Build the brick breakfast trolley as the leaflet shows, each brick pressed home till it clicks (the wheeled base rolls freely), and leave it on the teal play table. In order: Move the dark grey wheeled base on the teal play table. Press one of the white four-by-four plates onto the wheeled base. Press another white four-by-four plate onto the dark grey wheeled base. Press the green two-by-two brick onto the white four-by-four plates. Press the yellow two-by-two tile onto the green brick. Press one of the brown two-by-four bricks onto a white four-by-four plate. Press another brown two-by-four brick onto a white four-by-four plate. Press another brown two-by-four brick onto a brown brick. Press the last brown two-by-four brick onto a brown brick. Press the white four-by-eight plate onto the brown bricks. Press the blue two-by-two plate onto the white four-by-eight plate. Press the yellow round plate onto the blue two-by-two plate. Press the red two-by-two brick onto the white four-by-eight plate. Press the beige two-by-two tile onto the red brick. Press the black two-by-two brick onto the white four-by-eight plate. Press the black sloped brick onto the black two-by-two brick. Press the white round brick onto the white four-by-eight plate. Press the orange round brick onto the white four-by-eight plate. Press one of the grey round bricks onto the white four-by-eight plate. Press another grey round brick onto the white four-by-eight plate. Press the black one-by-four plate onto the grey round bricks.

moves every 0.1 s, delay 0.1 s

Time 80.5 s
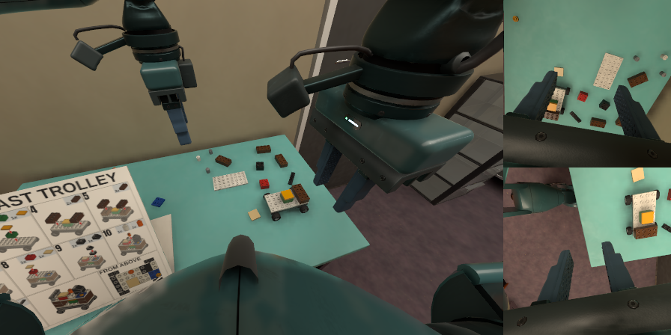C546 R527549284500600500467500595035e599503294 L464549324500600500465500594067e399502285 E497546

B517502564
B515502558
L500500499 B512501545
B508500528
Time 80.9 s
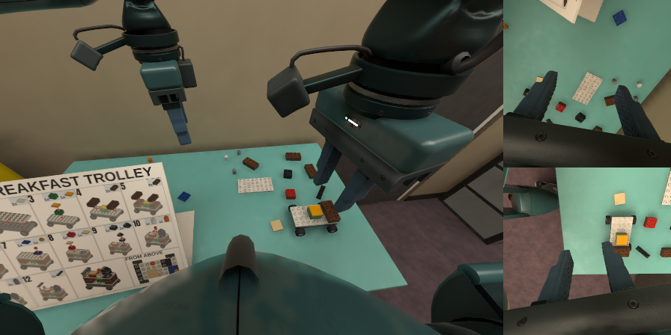C546 R527549284500600500467500595035e600503293 L465549324500600500465500594067e400502285 E497546

hold
hold
hold
hold
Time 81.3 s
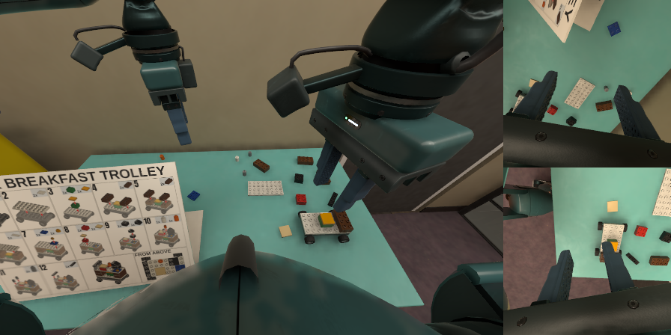C546 R527549284500600500467500595035e601503291 L465549324500600500465500594067e400502286 E497546

hold
R505507508500501500540
R510515518500502500540
R516524528500503500540
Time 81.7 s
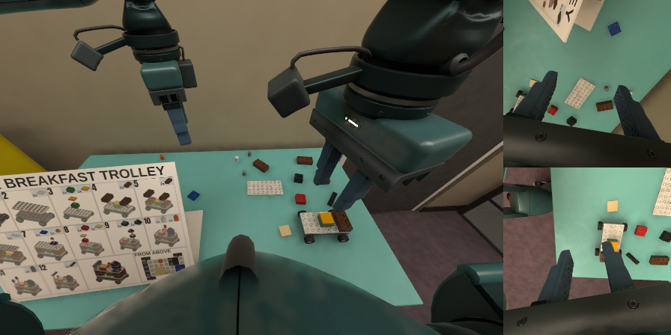C546 R528551287500600500468500595041e603506291 L465549324500600500465500594067e400502286 E497546

R519529534500503500533
R521531537500503500500
R522532537500504500500
R522532538501504500500e514521493
